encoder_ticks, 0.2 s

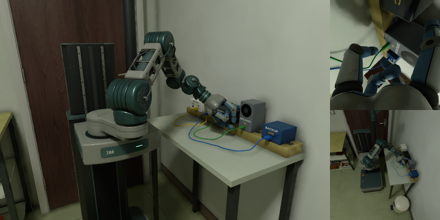R joints -19 -106 44 100 58 17 73, 213 541 93, 63 51 -58, 60 14 78, 13, tips 0 -37 158, 118 0 143, 0 -5 145, 24 0 98. Torso joints 553. Base. Camera 893 -165 421, -85 44 -28, 46 89 -1
1826,847,2549,3188,2710,2242,2883,13,0,-37,158,118,0,143,0,-5,145,24,0,98,553,0,0,2048

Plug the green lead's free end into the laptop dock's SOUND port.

1881,818,2421,3237,2642,2288,2844,13,0,-37,158,118,0,143,0,-4,145,24,0,98,553,0,0,2048
